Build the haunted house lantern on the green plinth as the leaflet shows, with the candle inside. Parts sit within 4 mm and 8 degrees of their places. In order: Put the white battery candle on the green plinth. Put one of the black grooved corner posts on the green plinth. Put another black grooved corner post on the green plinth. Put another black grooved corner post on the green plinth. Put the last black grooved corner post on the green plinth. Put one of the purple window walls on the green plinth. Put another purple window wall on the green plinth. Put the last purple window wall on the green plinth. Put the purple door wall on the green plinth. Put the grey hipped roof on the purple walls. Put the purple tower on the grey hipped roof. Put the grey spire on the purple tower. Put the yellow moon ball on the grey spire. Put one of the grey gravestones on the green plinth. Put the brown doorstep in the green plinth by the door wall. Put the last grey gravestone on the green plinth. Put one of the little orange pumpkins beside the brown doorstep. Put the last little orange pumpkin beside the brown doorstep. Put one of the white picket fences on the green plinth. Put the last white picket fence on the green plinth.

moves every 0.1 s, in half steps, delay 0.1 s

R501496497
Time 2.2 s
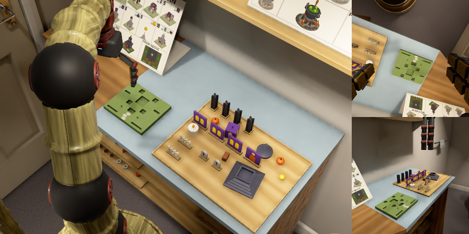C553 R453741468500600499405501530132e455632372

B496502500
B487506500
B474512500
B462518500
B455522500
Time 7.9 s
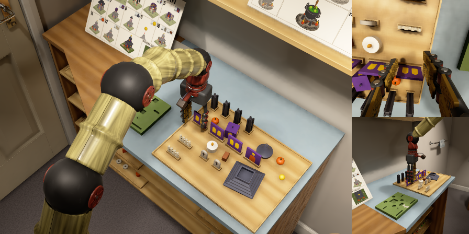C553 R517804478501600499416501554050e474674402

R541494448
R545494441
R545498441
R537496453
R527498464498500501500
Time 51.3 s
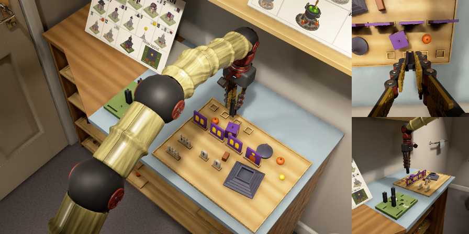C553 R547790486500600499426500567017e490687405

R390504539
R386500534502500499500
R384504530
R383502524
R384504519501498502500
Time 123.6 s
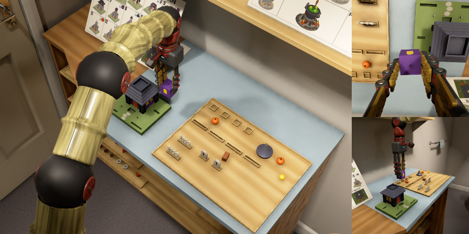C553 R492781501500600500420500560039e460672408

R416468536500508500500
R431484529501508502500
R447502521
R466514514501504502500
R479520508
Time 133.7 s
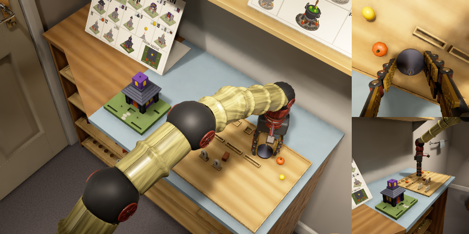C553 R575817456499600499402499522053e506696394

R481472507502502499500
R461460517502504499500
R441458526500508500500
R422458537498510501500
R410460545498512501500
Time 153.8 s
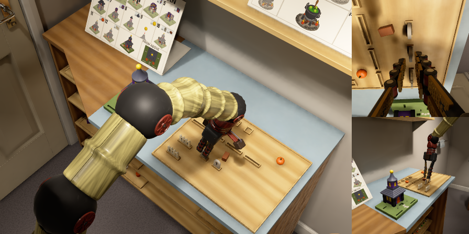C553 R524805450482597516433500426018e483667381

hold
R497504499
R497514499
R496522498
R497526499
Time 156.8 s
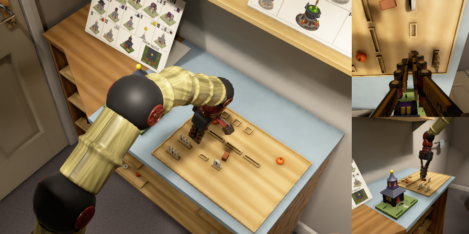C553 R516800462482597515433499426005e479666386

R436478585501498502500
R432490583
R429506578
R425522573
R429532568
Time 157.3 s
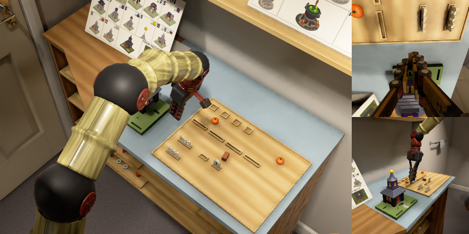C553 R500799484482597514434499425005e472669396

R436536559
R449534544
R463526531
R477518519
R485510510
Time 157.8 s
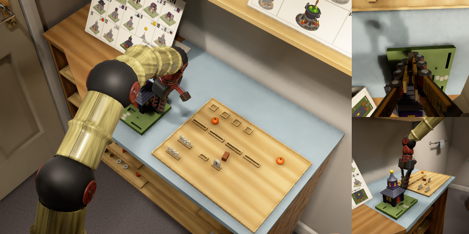C553 R486807497482597515434499425005e466677407

R493504504
hold
hold
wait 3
R502496496
R504496495
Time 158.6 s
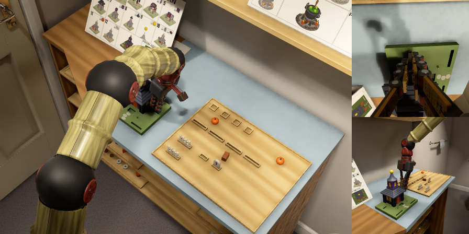C553 R485809498482597515434499425005e465679408

hold
hold
hold
R499498498500498500500
R494500499
R493502500
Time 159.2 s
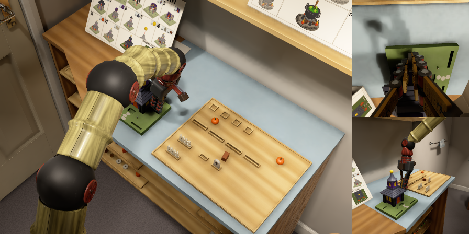C553 R485809498481597515434499425005e465679408

R494504499
R499506498
R501506497
R501506497
R499510498
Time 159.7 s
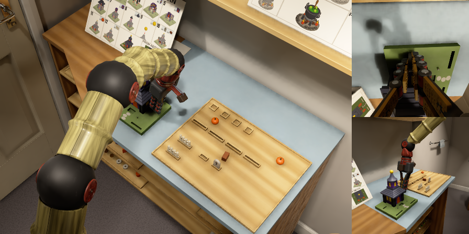C553 R484811498481597515434499425005e465680409

R499506498
hold
hold
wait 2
R499496498501498502510
R499496498501498502509
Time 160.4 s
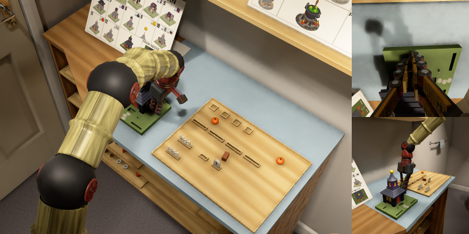C553 R484812498482597515434499425005e465681409

R499496498500500500500
hold
hold
R501498497
hold
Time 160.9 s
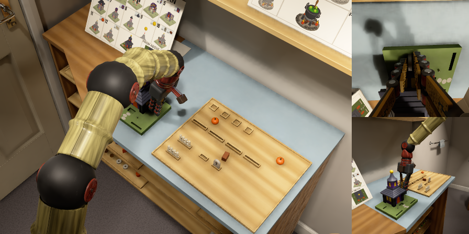C553 R484812498481597515434499424015e465681409

hold
hold
hold
R504474495
R511452488
R527442476
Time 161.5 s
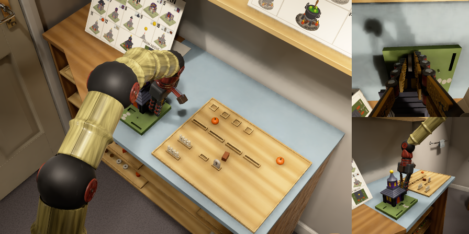C553 R484812498481597515434499424015e465680409

R543458459500498500520
R563476446500496500500
R578490437499494498500
R584500431499492498500
R587502431498492497500
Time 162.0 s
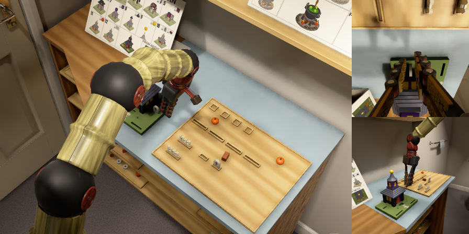C553 R497803488482597515436500423019e470673401

R585504428498492497500
R585504428498492497500
R586504430498492497500
R586502430498492497500
R584502431498492497500
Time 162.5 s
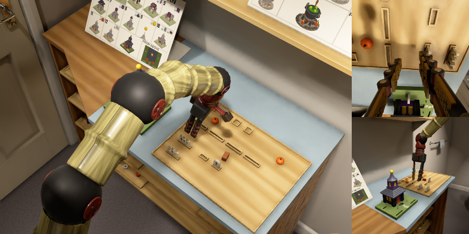C553 R519804469482598513442500419035e481672393

R582504432498492497500
R577506438498494497500
R566506444498494497500
R549506457
R531508471499496498500
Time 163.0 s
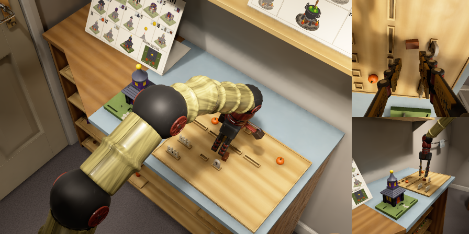C553 R539806453483598511447500415035e491674386

R517510482499498498500
R508510490
hold
hold
hold
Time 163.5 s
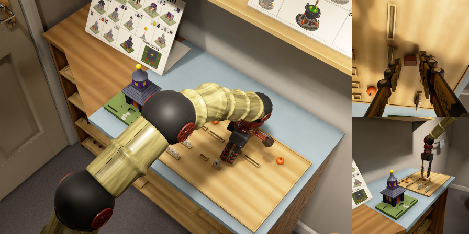C553 R544809448483598510449500414035e495676384

hold
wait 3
R496496500
hold
hold
hold
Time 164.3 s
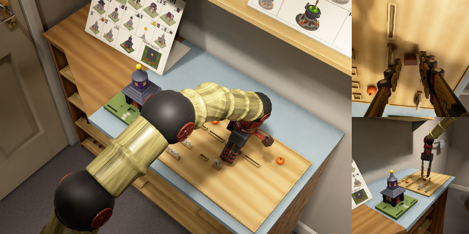C553 R544809449483598510449500414035e494676385

R497506499
R497516499498500501500
R496520498
R499516498500500500488
R498508497
R496502498
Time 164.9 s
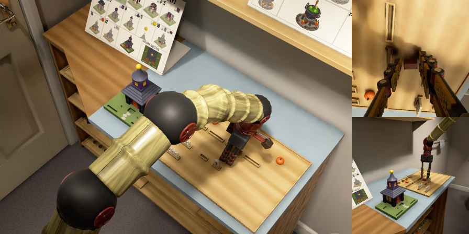C553 R544813449483598509449499414035e496679386

hold
hold
hold
hold
hold
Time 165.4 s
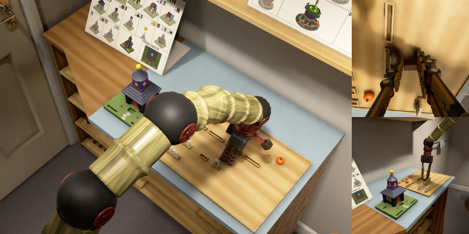C553 R544814449483598509449499414027e496679386

R499498498500500500495
hold
hold
R497482499
R494464499
R488436503499504498500
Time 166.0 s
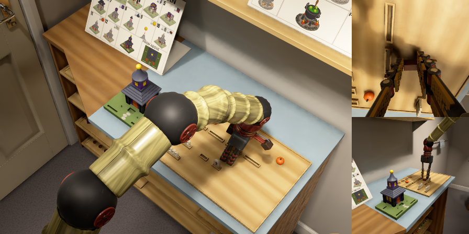C553 R544813449483598509449499414027e496679386

R475420506497512499500
R455424519496522498500
R433444528496534498500
R415472537494544499500
R405490544496550498500
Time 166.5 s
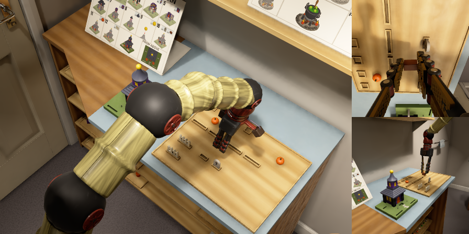C553 R536798452486599510436499423027e486668383

R398502545496554498500
R397502543496556498500
R396502542499556498500
R397502543502554499500
R397502543502554499500
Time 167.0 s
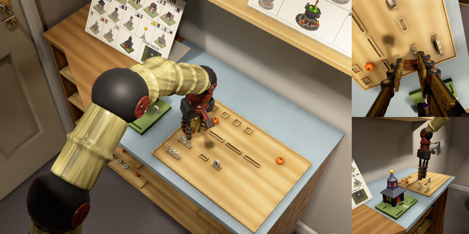C553 R511798464494599511408499461027e471662387

R398500545502554499500
R398502545502556499500
R397502543503556501500
R399502542503556501500
R399502542504554500500
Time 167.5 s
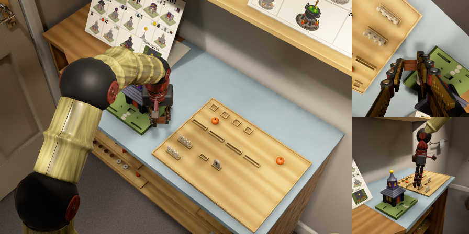C553 R485799477503599512400502509027e456661393

R400504544507554500500
R403506545507554500500
R416514546507550500500
R434526549507544500500
R466536543506530501500
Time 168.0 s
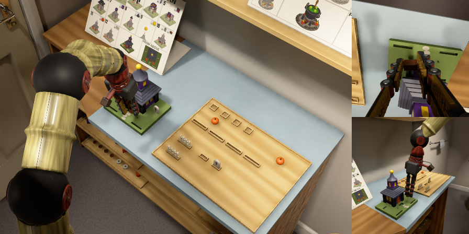C553 R460802489511598513416502554027e442664400

R491538534504518502500
R508530521
R511518510
R507506503503500501500
R502500499
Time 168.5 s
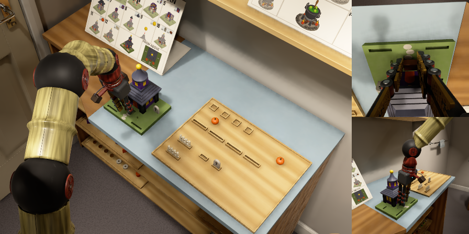C553 R457810498513598514425500566027e440673408

hold
hold
hold
hold
R502496496
R505496497
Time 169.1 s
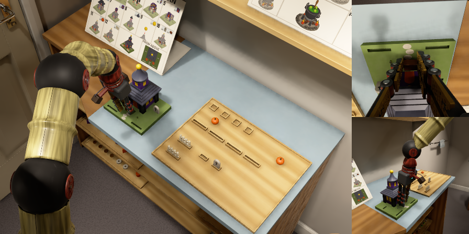C553 R457811498513598514425500566027e440673408

R505496497
hold
hold
R503496498
R506498501
R507500503
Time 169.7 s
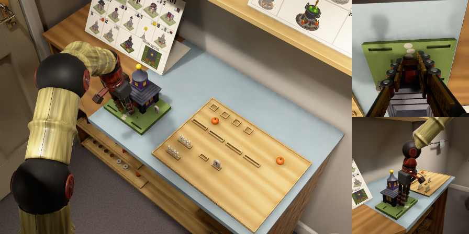C553 R457811498513598514425500566027e440673408

R506504501
R502506499
R501506497
R500506496
hold
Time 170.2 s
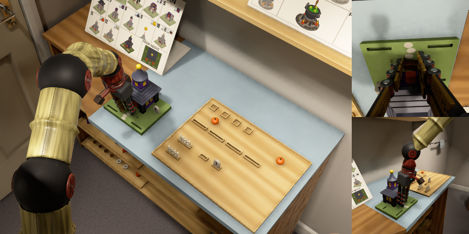C553 R458813499513598515425500566027e441675409

R501500497500500500500
hold
hold
R501496497500500500510
R501496497500500500508
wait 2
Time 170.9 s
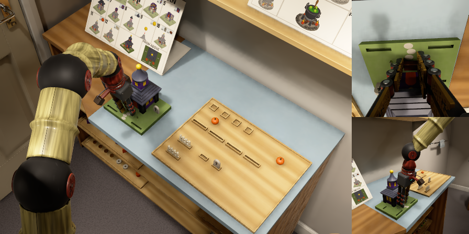C553 R458814499513598514425500566027e441675409

hold
hold
hold
hold
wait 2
R498478494
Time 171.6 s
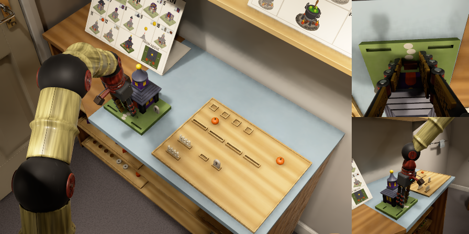C553 R458814498513598514425500566035e441675409

R495462489
R482452476
R478458457500504500484
R503466441499520503500
R541474429496536505500
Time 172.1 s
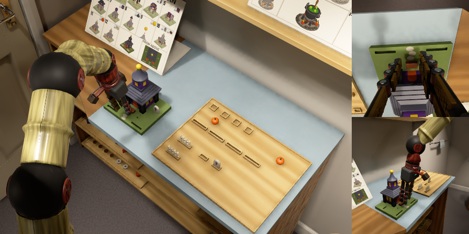C553 R455805493514598515426500568035e439669404

R577486430496548505500
R594492439496554505500
R600496442495556503500
R600494442497556502500
R599494440497556499500
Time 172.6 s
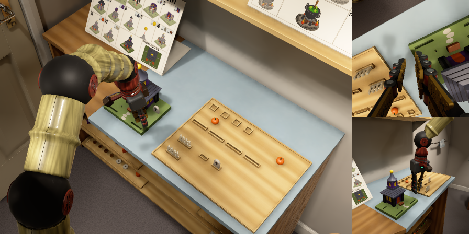C553 R475803476514599506463500593019e447663396

R599496440496556498500
R600496442496554498500
R600496444496554498500
R600494442497554495500
R600494442498556494500
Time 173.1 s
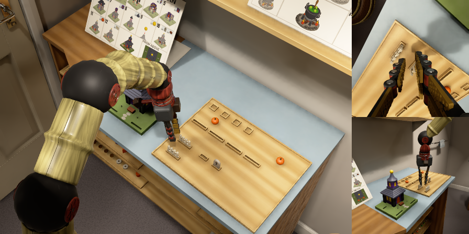C553 R500802462515599496511502599019e458663392

R600494442498556494500
R597494444497554492500
R590498448497548492500
R578500455499542491500
R560502464499534491500
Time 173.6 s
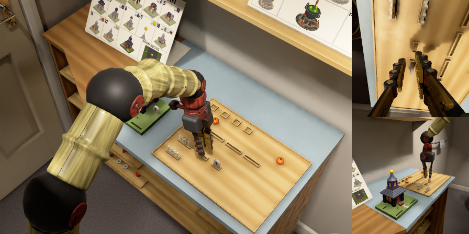C553 R524802447516598487555502584019e470664389

R541504474498524494500
R524508485500514496500
R512508493501508497500
R502506496
R499500498499500498500
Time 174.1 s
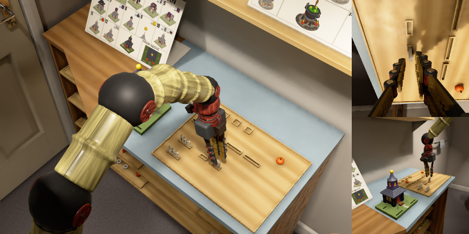C553 R532804443517597484567500574019e475667388

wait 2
R499496498
hold
R497496499
hold
R496496498
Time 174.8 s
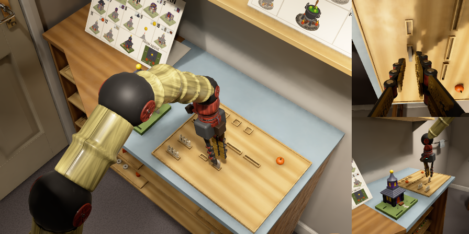C553 R532804443518597484567500574019e475667388

hold
hold
hold
R500504500
R500514500
R499524498
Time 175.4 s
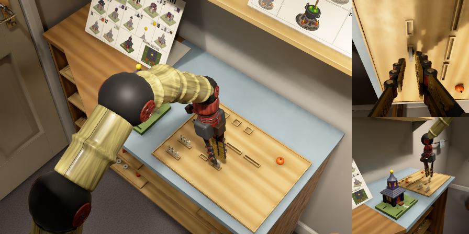C553 R532805443518597484567500574019e475667389

R499526498
R499522498
R499514498500500500481
R497508499
hold
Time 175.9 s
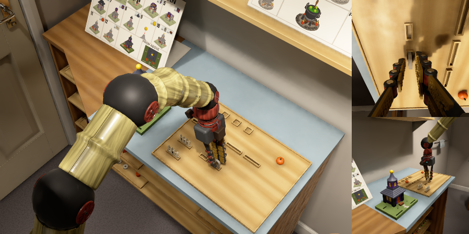C553 R532811443518597483567500574019e476671391

hold
hold
R498498497
hold
hold
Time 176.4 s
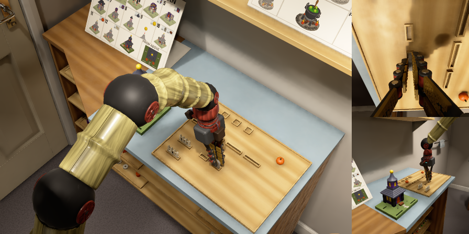C553 R532812443518597483567500574006e477671391

hold
hold
R499480498
R496462500
R481442507
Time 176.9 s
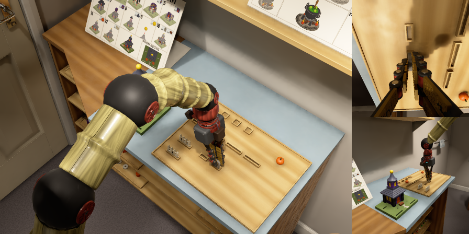C553 R532812443518597483567500574006e476671391

R463440516
R439454534
R420474546
R405492555
R399500557
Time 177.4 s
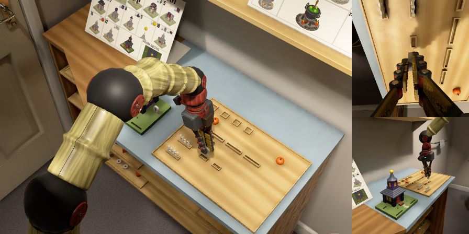C553 R521800449518597484567500574006e468665390

R396502556
R398502555
R399500557
R400500558
R399502557
